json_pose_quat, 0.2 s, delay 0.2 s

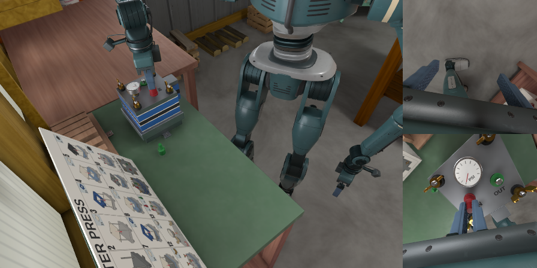R 376 -323 1042, 0 0 -100, -79 -62 0, 10. L 97 328 496, -1 -1 -100, 99 -17 -1, 110. Camera 853 134 1533, -55 -35 -75, -46 88 -7
{"right": {"position": [0.376, -0.323, 1.042], "rotation": [0.000, 0.900, -0.436, -0.002], "gripper": 0.010}, "left": {"position": [0.097, 0.328, 0.496], "rotation": [0.000, 0.765, 0.644, -0.005], "gripper": 0.110}}

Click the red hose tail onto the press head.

{"right": {"rotation": [0.001, 0.900, -0.436, -0.001], "gripper": 0.020}, "left": {"position": [0.097, 0.327, 0.495]}}
